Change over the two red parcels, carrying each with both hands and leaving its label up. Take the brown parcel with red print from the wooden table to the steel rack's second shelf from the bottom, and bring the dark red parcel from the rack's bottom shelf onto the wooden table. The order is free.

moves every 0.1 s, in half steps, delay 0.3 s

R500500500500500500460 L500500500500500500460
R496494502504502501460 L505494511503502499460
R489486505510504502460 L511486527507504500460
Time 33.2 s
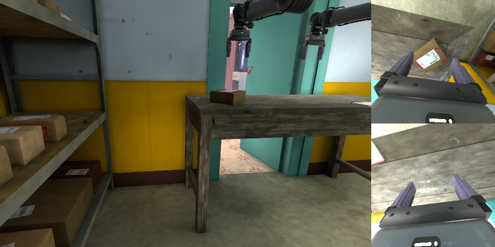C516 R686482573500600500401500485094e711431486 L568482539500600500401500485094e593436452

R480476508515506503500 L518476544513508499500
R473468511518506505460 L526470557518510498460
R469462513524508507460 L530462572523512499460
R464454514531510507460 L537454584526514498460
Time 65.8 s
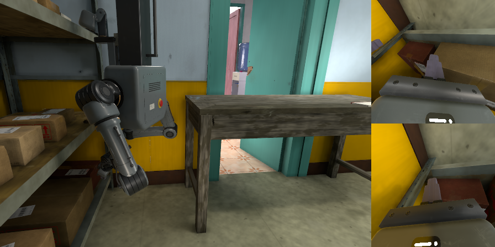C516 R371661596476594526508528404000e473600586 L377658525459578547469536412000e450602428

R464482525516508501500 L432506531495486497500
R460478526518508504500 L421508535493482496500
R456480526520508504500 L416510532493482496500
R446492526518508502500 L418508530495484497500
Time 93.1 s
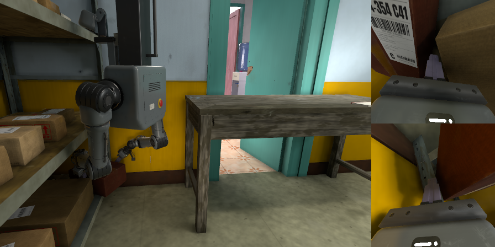C516 R363678613435576500482484403000e458609557 L336674545483593533461524411000e403605460

R496498501
R500500500
hold
hold
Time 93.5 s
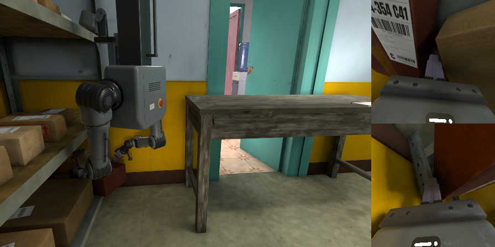C516 R358677613434575499482483403000e454609558 L336674545483593533461524411000e403605460

R498502498 L502504502500498500500
R499504496502500498500 L501508504498496500500
R499504494 L501508506498496502500
R497504493500498500500 L501508506498496502500
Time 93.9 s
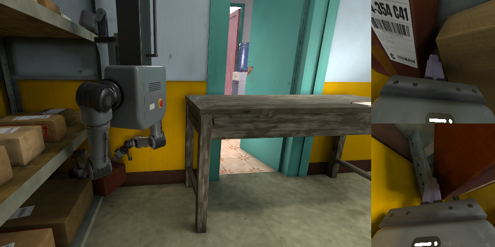C516 R358678613434575499482483403000e454609558 L336675545483593532461524411000e403605460

R497504493 L503510505
R497504493e496500491 L502506509500498502500e488498500
R498502489 L502504509e486498497
R496502489 L503502507e487498501
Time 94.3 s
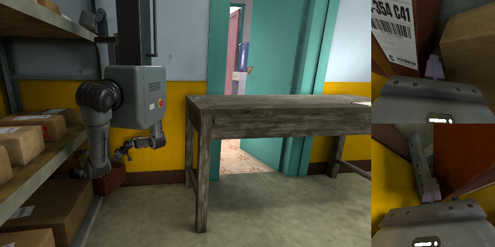C516 R357679611434575499482484403000e454609557 L336677547482593530464522409000e402605461

R496500491 L502500509498500500500e491498504
R499500496 L503500507e495498503
hold
R500500500
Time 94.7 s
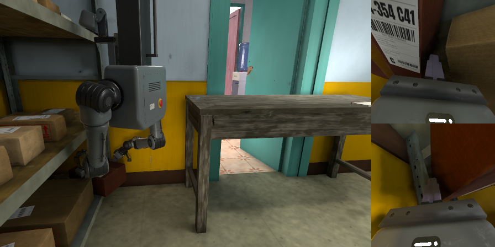C516 R357679610434575499482484403000e454609556 L337677548480593530464522409000e399604461

hold
hold
hold
hold
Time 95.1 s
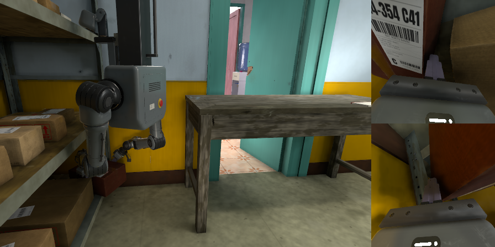C516 R357679609434575499482484403000e454609555 L337677549481594529464521409000e399604461

L502500500
hold
hold
hold
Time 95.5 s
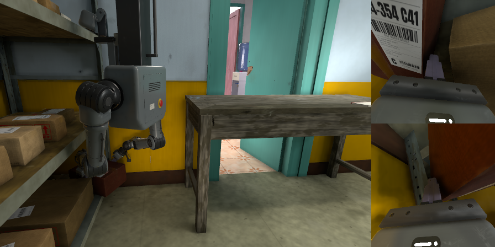C516 R357679609434575499482484403000e454609555 L337677549481594529464521409000e399604461

R500502498 L500500502
R499500496 L501500506
R498500489 L504500511
R497500487 L505500513
R496500489 L509502518502500500500
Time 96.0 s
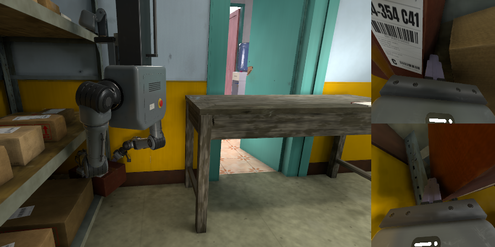C516 R357679608434575499482484403000e454609555 L337677549481594529465521409000e399604461

R493498484500498500500 L509502524
R491498482500496500500 L511502527
R490498480 L512502529
R490498478
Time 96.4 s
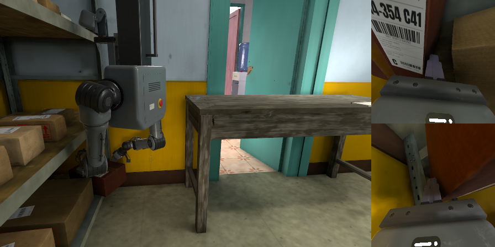C516 R356679607435576502480485403000e454609553 L337677550480594528465520408000e398604462

R490490478 L512494531
R490482478 L514488531
R495474476 L518476530
R501472476495490503500 L526466530508500500500
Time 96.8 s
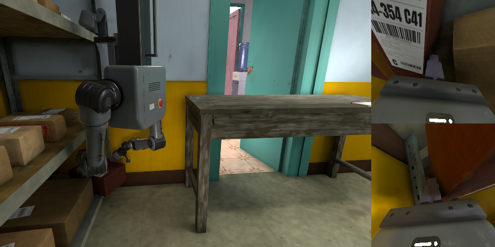C516 R356679607435576503479486403000e455609552 L337677550480594526465518408000e398604462

R512474474495488505500 L543466527508496500500
R524476472495488505500 L560470527508494500500
R539482469493486505500 L577476524510492500500
R548484467493484505500 L589476523508492502500
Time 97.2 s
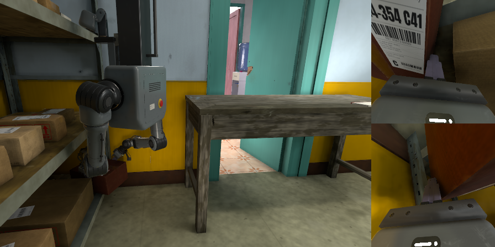C516 R360675607436577502481488403000e458609551 L342674549480595525467518407000e400605460

R551484470493484505500 L593476523508492502500
R549482469493484507500 L595476526508490502500
R547484469491484506500 L593476525508490502500
R547484469491484506500 L591476525508492502500
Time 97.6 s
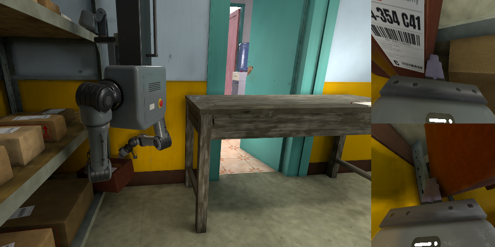C516 R371672607437577500487489402000e464608551 L357672548479595524472518406000e406607455

R549486469491484506500 L587478526508496502500
R553492472489486506500 L586482528508498502500
R556500477489490504500 L583490533
R555504481 L576496538
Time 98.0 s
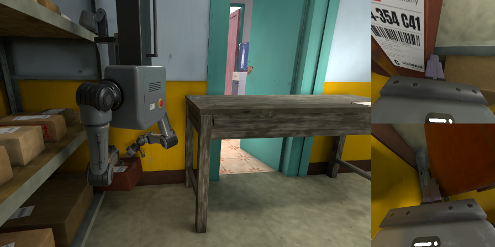C516 R386670606437577495495489401000e476605552 L378670546476594523481518404000e409608448

R551506482 L568498538
R541506482 L560496537506504499500
R529504479 L550492535
R523502478 L542492535
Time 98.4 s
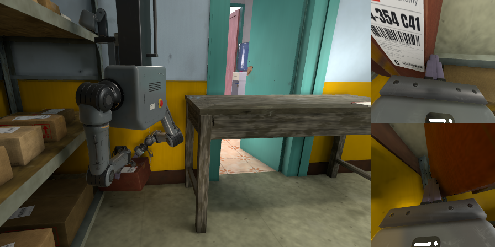C516 R400672608437577493497489401000e484601553 L393672548475594523483519403000e410608449

R523500478 L538494534
R521500478 L536492534
R511498476 L526488532
hold
